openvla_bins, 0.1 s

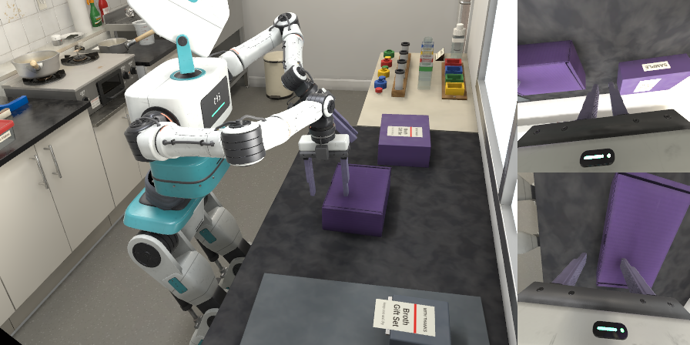R 199 51 1359, 17 86 48, 94 0 -33, 82. L 295 -117 1521, 73 66 19, 24 -50 83, 24. Base. Camera 832, -8 -86 -51

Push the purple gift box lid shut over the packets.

128 129 129 128 128 128 164 128 128 128 128 128 128 47 128 128 128
